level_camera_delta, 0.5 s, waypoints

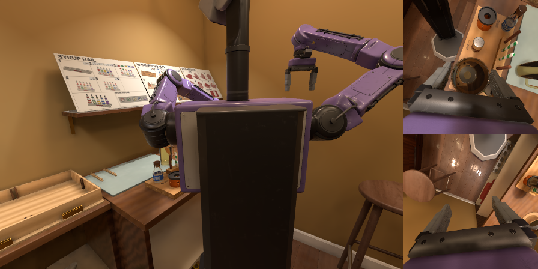R 437 4 828, 0 100 0, -100 0 7, 94. L 19 259 942, -25 84 -48, -88 0 47, 88. Base. Camera 428, -1 23 97, 100 4 0

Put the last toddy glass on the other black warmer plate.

R500500500 L458451499506500497500 B500500500
